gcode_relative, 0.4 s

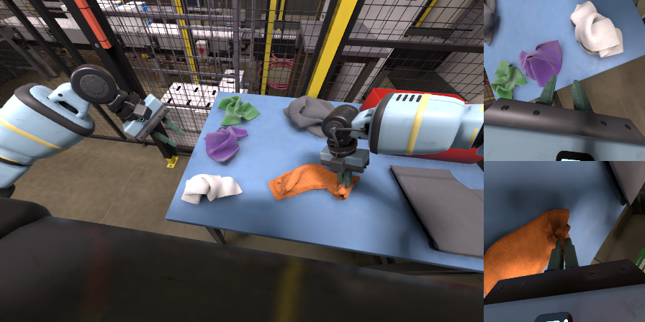R 470 -276 47, -33 -41 -85, -51 -68 53, 5. L 496 259 142, 16 -49 -86, -71 55 -44, 31. Base. Head 8 54. Camera 186 11 501, 57 9 -81, 15 -99 0

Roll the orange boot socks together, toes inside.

T1 G91 G1 X7.4 Y9.4 Z-10.4 A-10.0 B7.2 C-0.8 S0.0
